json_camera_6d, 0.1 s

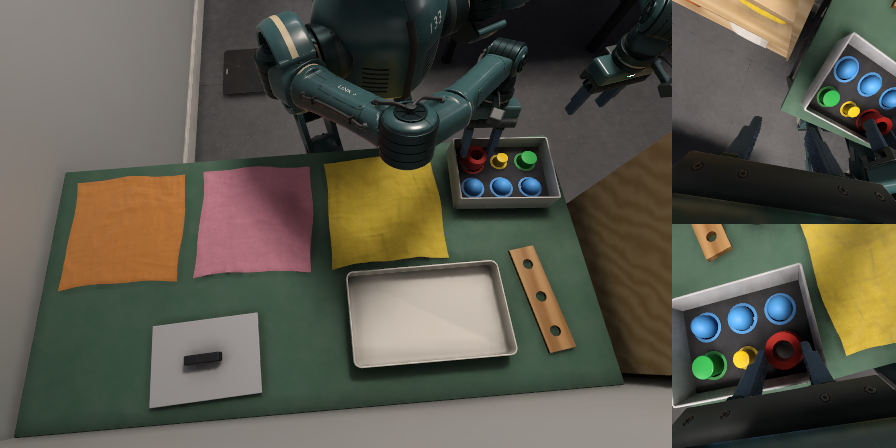R 322 -167 840, 2 70 71, -100 0 2, 46. L 527 -252 770, 2 35 94, -96 26 -8, 60. Base. Camera 798, -1 -34 -94
{"right": {"position": [0.322, -0.167, 0.840], "rotation": [-0.012, 0.714, -0.700, -1.000, 0.002, 0.020], "gripper": 0.046}, "left": {"position": [0.527, -0.252, 0.770], "rotation": [0.272, 0.900, -0.340, -0.962, 0.261, -0.080], "gripper": 0.060}, "base": [0.000, 0.000, 0.000]}

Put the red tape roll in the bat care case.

{"right": {"position": [0.322, -0.165, 0.845], "rotation": [-0.013, 0.714, -0.700, -1.000, 0.002, 0.020], "gripper": 0.040}, "left": {"position": [0.527, -0.252, 0.770], "rotation": [0.272, 0.900, -0.340, -0.962, 0.261, -0.080], "gripper": 0.060}, "base": [0.000, 0.000, 0.000]}
